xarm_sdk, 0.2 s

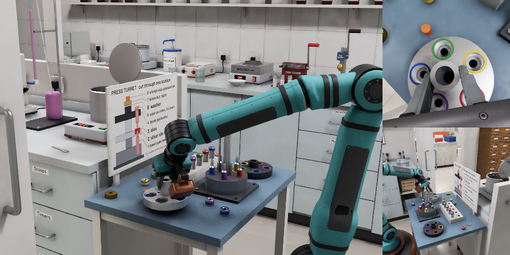R 483 228 881, 50 -22 -84, -41 -91 0, 38. Camera -548 1196 1442, 67 -70 -26, -72 -69 1
arm.set_servo_cartesian([482.8, 227.8, 881.0, 179.9, -32.9, -24.0])
arm.set_gripper_position(290)

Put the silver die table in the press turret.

arm.set_servo_cartesian([481.9, 228.6, 903.1, 180.1, -33.3, -24.0])
arm.set_gripper_position(3)
